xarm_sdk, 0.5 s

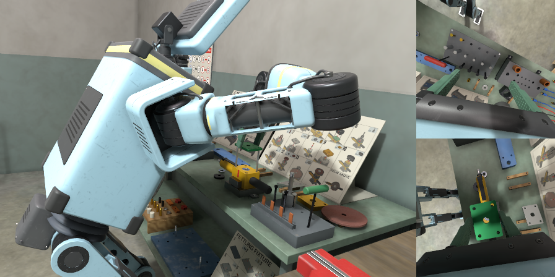R 365 -135 163, 1 37 -93, 100 0 1, 57. L 345 386 256, 0 0 -100, -21 98 0, 110. Base. Camera -225 -911 407, 48 84 -24, 88 -48 7
right.set_servo_cartesian([364.6, -134.8, 163.0, 179.6, -21.8, 90.1])
right.set_gripper_position(443)
left.set_servo_cartesian([344.9, 385.6, 255.5, 179.9, 0.0, -167.7])
left.set_gripper_position(850)
base.move(0.0, 0.0, 0.0)

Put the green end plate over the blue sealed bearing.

right.set_servo_cartesian([364.1, -135.7, 158.7, 179.6, -21.8, 90.1])
right.set_gripper_position(366)
base.move(-0.1, 0.2, 0.0)
